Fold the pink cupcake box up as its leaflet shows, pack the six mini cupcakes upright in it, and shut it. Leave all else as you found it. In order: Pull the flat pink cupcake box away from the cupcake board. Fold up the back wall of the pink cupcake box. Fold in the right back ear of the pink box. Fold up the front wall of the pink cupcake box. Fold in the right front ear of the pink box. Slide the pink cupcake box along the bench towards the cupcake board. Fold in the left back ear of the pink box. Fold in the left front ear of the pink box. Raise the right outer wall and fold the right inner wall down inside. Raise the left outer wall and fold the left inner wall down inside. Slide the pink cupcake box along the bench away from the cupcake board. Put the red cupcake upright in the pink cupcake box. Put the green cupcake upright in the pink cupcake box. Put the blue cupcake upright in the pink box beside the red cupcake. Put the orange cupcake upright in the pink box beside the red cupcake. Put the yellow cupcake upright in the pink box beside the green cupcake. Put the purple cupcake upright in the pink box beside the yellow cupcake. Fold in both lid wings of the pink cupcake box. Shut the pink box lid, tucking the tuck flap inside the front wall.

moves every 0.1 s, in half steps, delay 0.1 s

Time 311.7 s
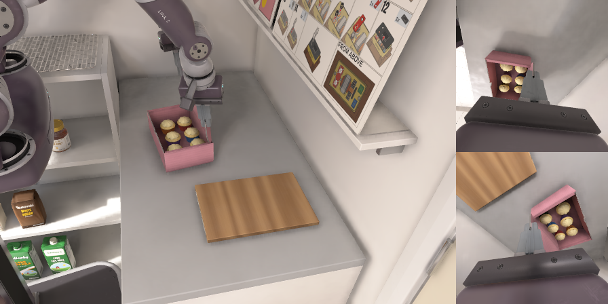C539 R491631444510598519401508509002e443525408 L471632508514598489592491538002e413531492

hold
R493496499500512500500 L494496495498484499500
R489498501502524501500 L489498494497468500500
R487498503502530501500 L488498493497464500500
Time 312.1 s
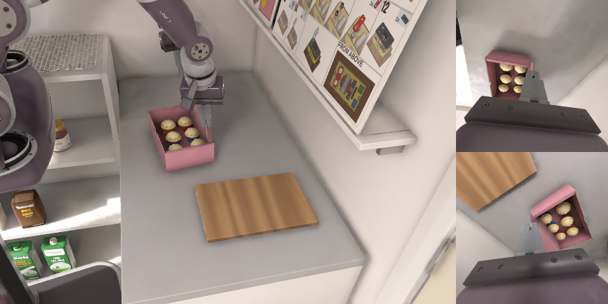C539 R491631444510598519401508513002e443525408 L471632508514598489590491542002e413530492

R489498504500530503500 L489500491496464499500
R492498504500528503500 L490500490496462502500
R489500504500528503500 L490498490496462502500
R489498504502530501500 L492498488497462500500
